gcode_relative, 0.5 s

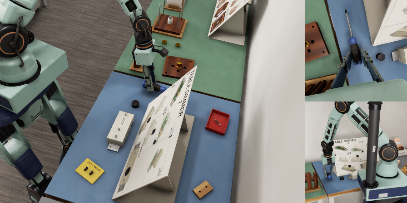R 380 326 900, 24 -2 -97, 23 -97 8, 32. Base. Camera 710 -442 1750, -25 61 -76, 89 46 7

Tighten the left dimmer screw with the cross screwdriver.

G91 G1 X-24.6 Y-22.9 Z91.8 A-24.7 B9.8 C19.7 S0.0
